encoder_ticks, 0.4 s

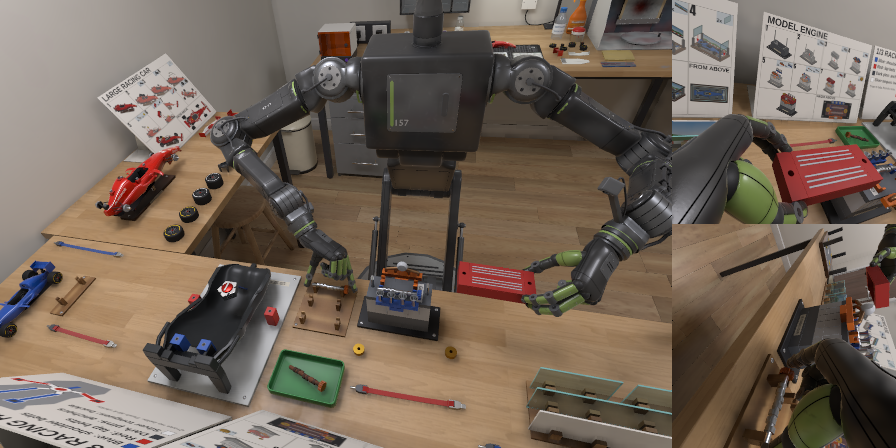R joints 31 66 -57 121 -114 32 127, 416 -179 33, 55 3 -84, 1 100 4, 71, tips 15 -12 123, 15 104 124, 6 43 74, -10 40 66, -21 39 60. L joints 17 60 -15 109 95 -48 32, 473 220 174, -4 -80 -59, -100 5 1, 50, tips 15 -14 124, 24 -79 125, 6 -79 125, -10 -43 56, -22 -42 51. Torso joints 412. Base. Camera 950 29 751, -70 -23 -68, -22 97 -10
2405,2799,1396,3428,749,2413,3496,71,15,-12,123,15,104,124,6,43,74,-10,40,66,-21,39,60,2246,2736,1877,3287,3128,1502,2413,50,15,-14,124,24,-79,125,6,-79,125,-10,-43,56,-22,-42,51,412,0,0,2048

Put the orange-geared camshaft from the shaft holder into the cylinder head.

2405,2799,1396,3428,748,2413,3497,47,15,-2,124,15,97,126,6,44,73,-10,40,66,-21,39,60,2246,2736,1878,3287,3129,1502,2413,35,18,-50,114,22,-59,121,5,-61,121,-11,-42,56,-22,-42,51,412,0,0,2048
